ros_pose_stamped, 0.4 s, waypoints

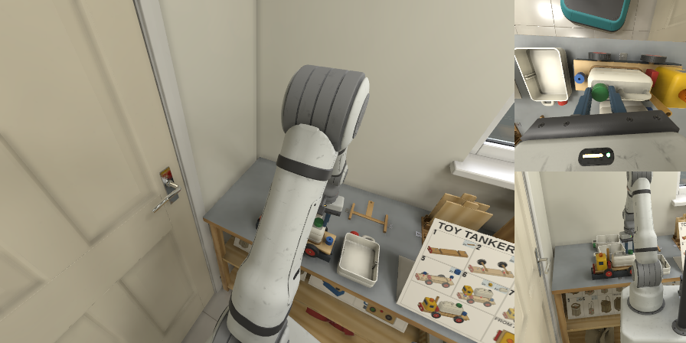R 122 -436 911, 0 0 -100, 95 30 0, 31. Base. Head -51 39. Camera -22 84 1533, 49 -60 -63, -78 -63 0
pose: {position: {x: 0.1216, y: -0.4363, z: 0.9105}, orientation: {x: -0.592, y: -0.806, z: 0.000, w: 0.002}}
gripper: {position: 0.0306}
base: {forward: 0.0000, left: 0.0000, turn_left: 0.000}
head: {pan: -0.888, tilt: 0.680}

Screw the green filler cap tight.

pose: {position: {x: 0.1216, y: -0.4363, z: 0.9102}, orientation: {x: -0.881, y: -0.474, z: -0.002, w: 0.002}}
gripper: {position: 0.0254}
